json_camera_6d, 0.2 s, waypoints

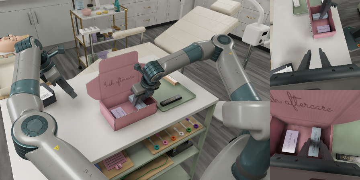R 17 60 1066, -22 52 82, 84 -32 43, 38. L -274 10 911, 35 59 73, 54 52 -67, 34. Base. Camera 1597, 1 -80 -60
{"right": {"position": [0.017, 0.060, 1.066], "rotation": [-0.487, -0.791, 0.370, 0.844, -0.319, 0.431], "gripper": 0.038}, "left": {"position": [-0.274, 0.010, 0.911], "rotation": [0.769, -0.625, 0.134, 0.535, 0.515, -0.669], "gripper": 0.034}, "base": [0.000, 0.000, 0.000]}

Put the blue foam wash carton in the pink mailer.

{"right": {"position": [0.017, 0.073, 1.078], "rotation": [-0.487, -0.791, 0.371, 0.844, -0.318, 0.431], "gripper": 0.051}, "left": {"position": [-0.274, 0.010, 0.911], "rotation": [0.769, -0.625, 0.134, 0.535, 0.515, -0.670], "gripper": 0.034}, "base": [0.000, 0.000, 0.000]}
